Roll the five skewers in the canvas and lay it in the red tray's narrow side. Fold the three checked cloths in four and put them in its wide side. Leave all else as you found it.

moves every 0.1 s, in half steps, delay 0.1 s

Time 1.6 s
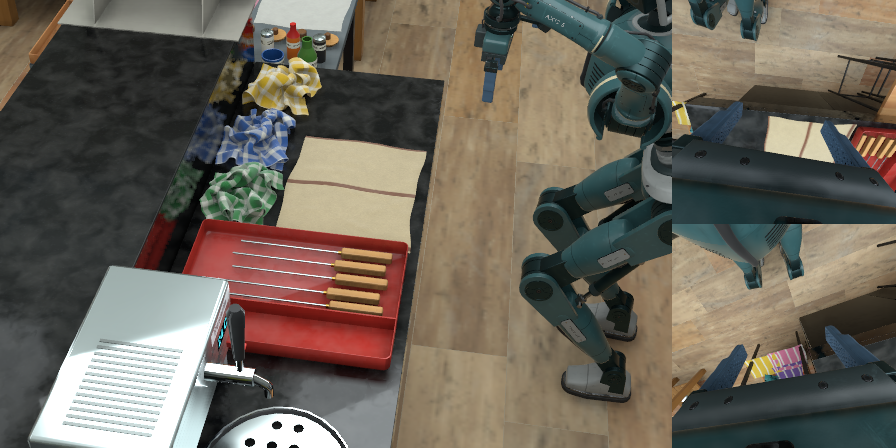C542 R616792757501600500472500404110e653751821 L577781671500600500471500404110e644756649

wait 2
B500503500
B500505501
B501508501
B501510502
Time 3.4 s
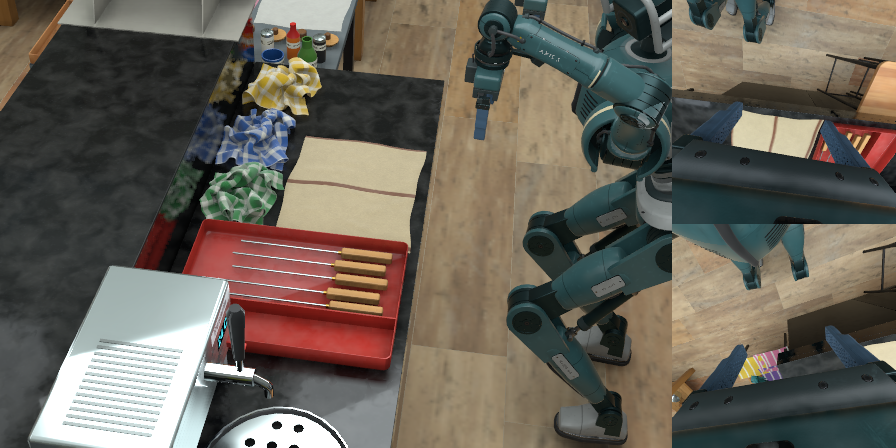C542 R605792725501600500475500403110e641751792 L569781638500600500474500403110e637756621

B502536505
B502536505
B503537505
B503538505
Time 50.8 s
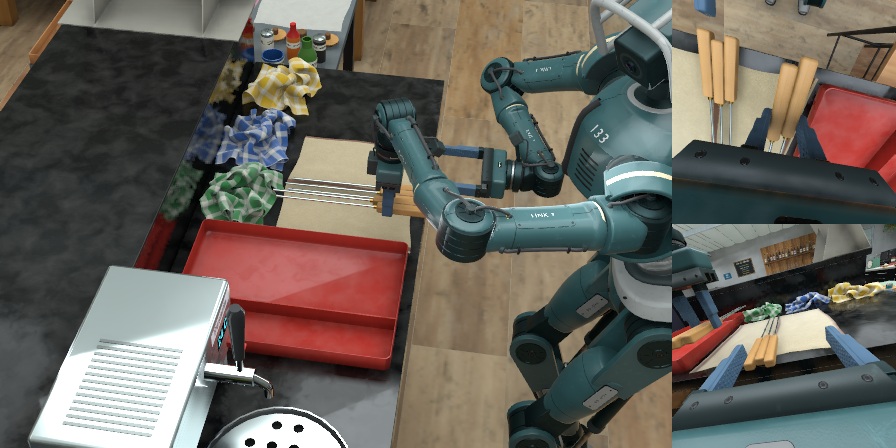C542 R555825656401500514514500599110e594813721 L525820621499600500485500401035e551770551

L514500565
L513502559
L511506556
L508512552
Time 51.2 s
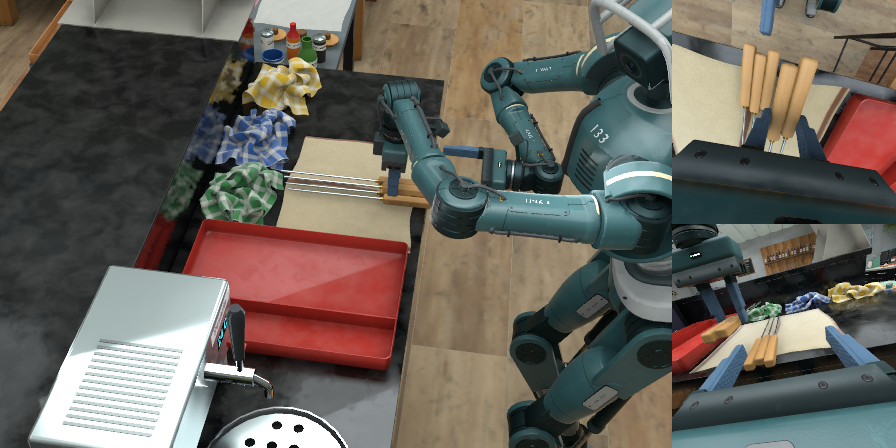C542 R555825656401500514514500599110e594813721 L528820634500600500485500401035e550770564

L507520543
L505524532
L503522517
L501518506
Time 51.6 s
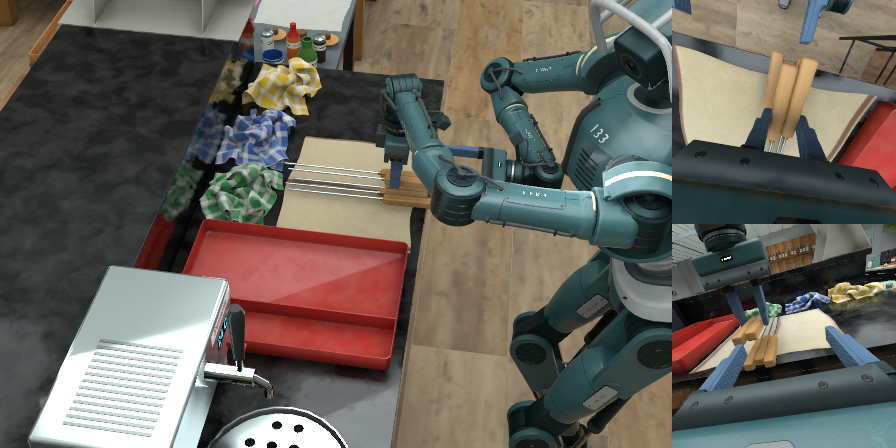C542 R555825656401500514514500599110e594813721 L530824645500600500485500401035e551772573

L500518500
L500518500
L500518500
L500516500
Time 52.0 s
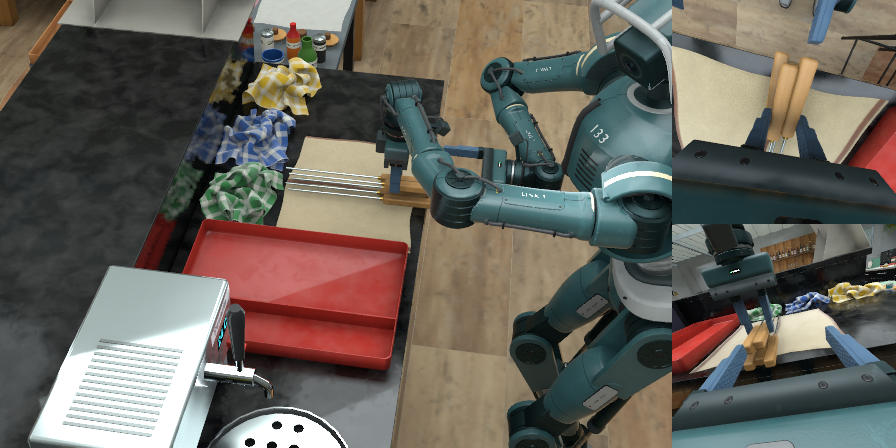C542 R555825656401500514514500599110e594813721 L530829646500600500485500401035e551775574

L500510500
hold
hold
hold
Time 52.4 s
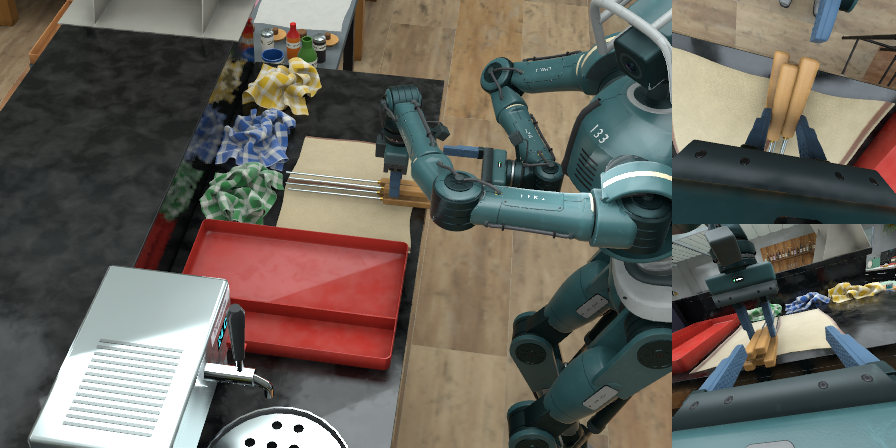C542 R555825656401500514514500599110e594813721 L530831646500600500485500401035e551776574

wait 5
L500500500
L500502500500500500511
hold
hold
hold
hold
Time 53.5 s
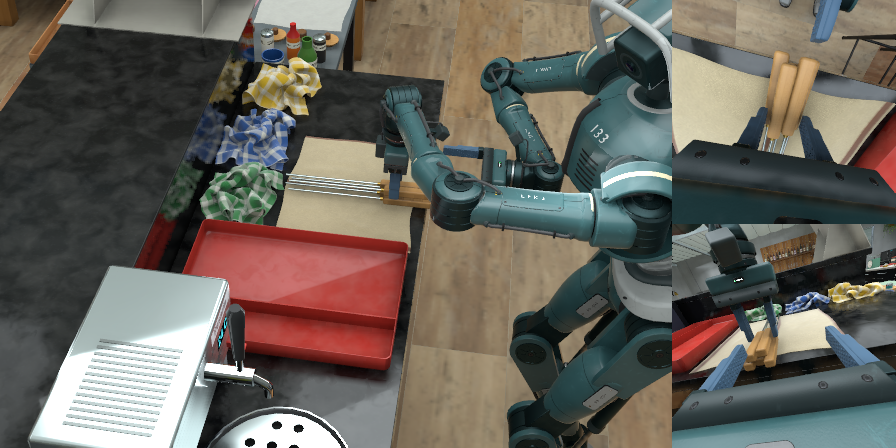C542 R555825656401500514514500599110e594813721 L530831646499600500485500401046e551776574

hold
Re500500500 L500484500e500484500
L500468500
L498468499
L496476495
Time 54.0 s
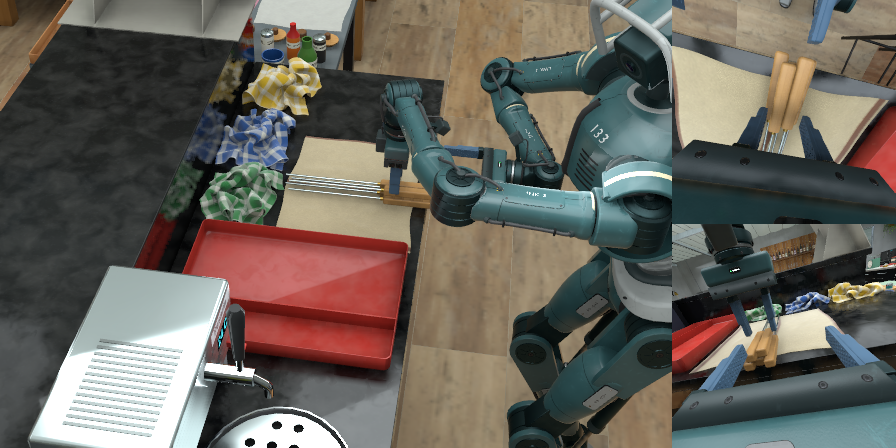C542 R555825656401500514514500599110e594813721 L530827646499600500485500401046e551774574

L484486484
L471492471
L457496454
L444498443
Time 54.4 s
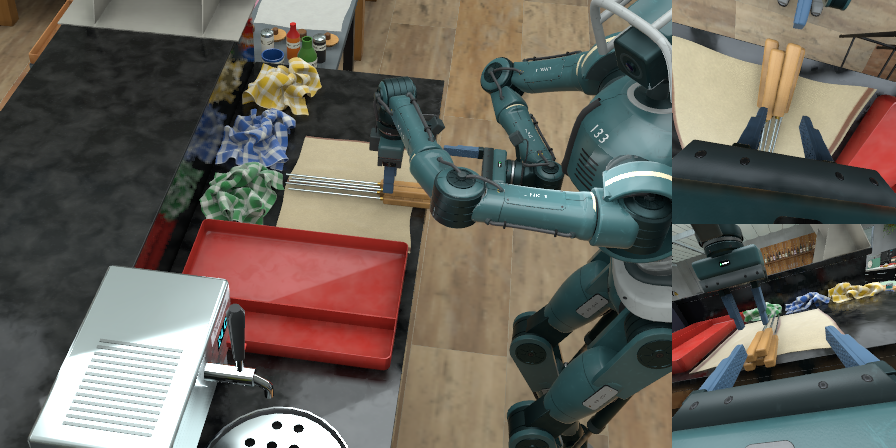C542 R555825656401500514514500599110e594813721 L525824641500600500485500401046e551772571

L443498442
L448500445
L458506455
L467512463e500502478
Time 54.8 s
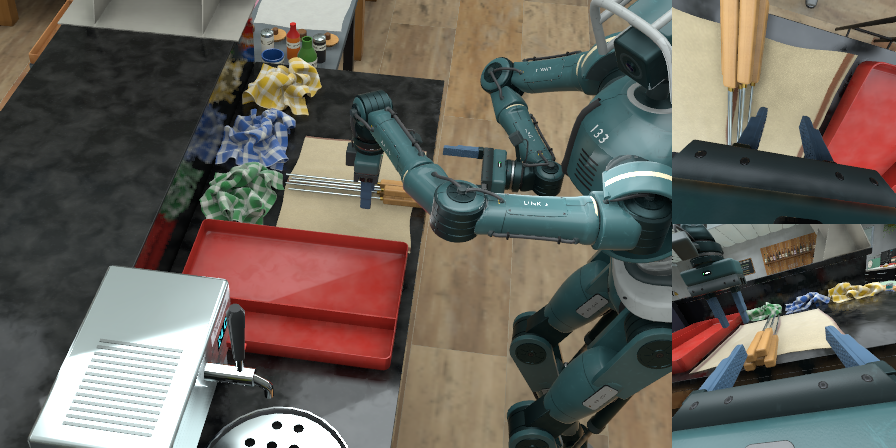C542 R555825656401500514514500599110e594813721 L514824629500600500485500401046e550773563

L473520469e500500486
L476528471e499512487
L478536475e499522487
L484536482e498516492
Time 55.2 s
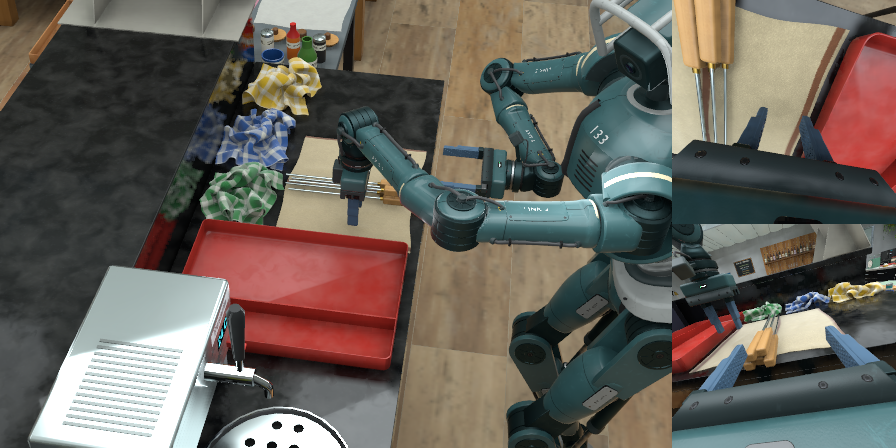C542 R554824656401500514514500599110e594814721 L508829622500600500485500401046e550775560

L491526489
hold
hold
hold
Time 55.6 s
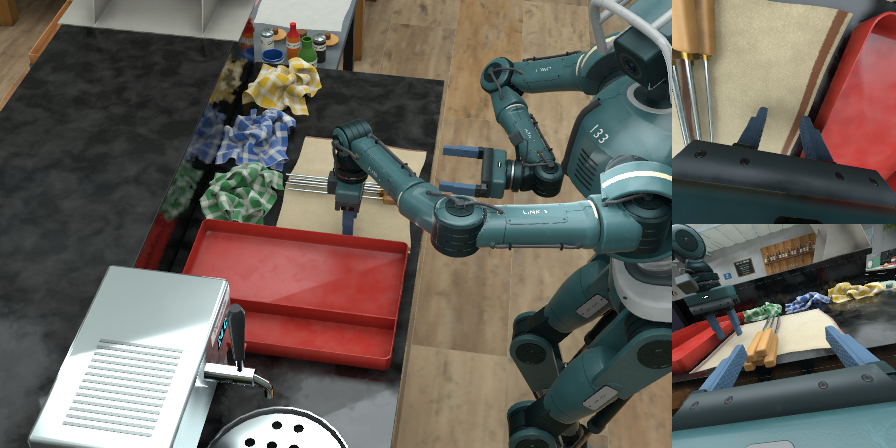C542 R555825656401500514514500599110e594813721 L506834620500600500485500401046e550777558

L500506500
L499514497
L501516496
L499514497
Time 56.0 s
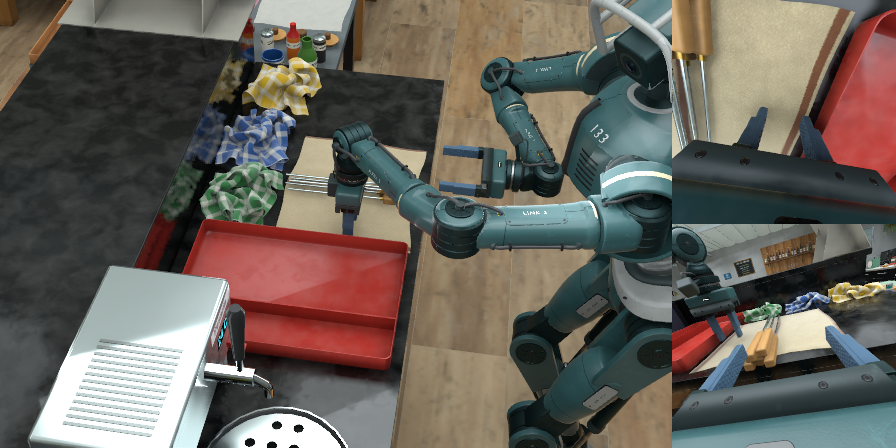C542 R555825656401500514514500599110e594813721 L506835619500600500485500401046e550778558

L500512500
L500510500
L500506500
L500508500
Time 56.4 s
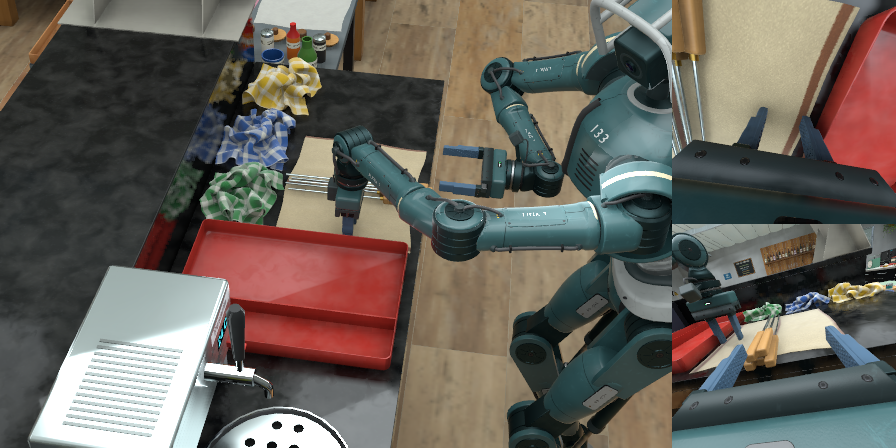C542 R555825656401500514514500599110e594813721 L506837619499600500485500401046e550779558

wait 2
L500506500
L500504500500500500495
L501504503
L501504506500500500490
L501504506
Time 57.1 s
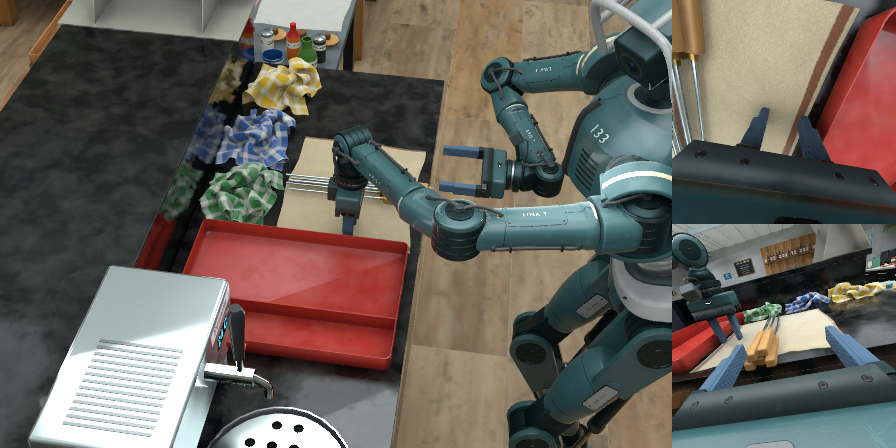C542 R555825656401500514514500599110e594813721 L506837619499600500485500401041e550779558

L501504506500500500494
L503504507
L503504507501500498494
L502504508
